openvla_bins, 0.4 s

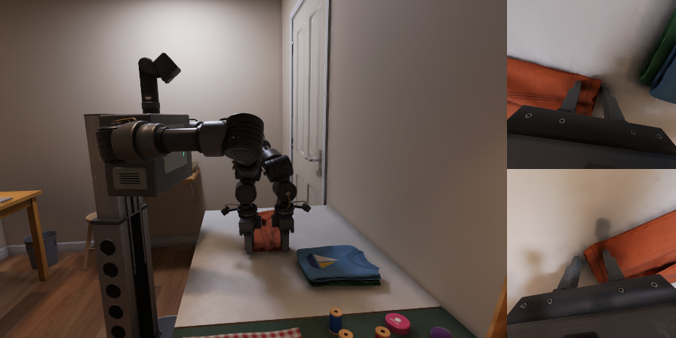R -11 278 994, 7 97 23, 13 -23 96, 41. L 111 274 1003, 3 98 21, 6 21 -98, 38. Base. Camera 468, -2 -98 -18

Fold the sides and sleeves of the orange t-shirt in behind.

128 128 128 128 128 129 78 128 128 128 127 128 127 74 128 128 128
